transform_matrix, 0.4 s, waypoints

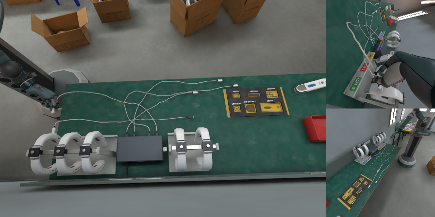R 407 -562 203, -16 -57 -81, 94 -35 6, 2, tips 16 34 125, 16 58 126, 7 45 66. Base. Camera 919 -963 989, 4 33 -94, 98 -21 -3
matrix: 0.314 0.935 -0.163 0.407 0.743 -0.349 -0.570 -0.562 -0.590 0.058 -0.805 0.203; gripper: 0.002; thumb: 0.016 0.034 0.125; index: 0.016 0.058 0.126; middle: 0.007 0.045 0.066
base: 0.000 0.000 0.000

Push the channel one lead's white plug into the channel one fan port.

matrix: 0.215 0.970 -0.112 0.491 0.754 -0.237 -0.613 -0.579 -0.621 0.047 -0.782 0.194; gripper: 0.000; thumb: 0.017 0.051 0.118; index: 0.018 0.041 0.119; middle: 0.007 0.045 0.064
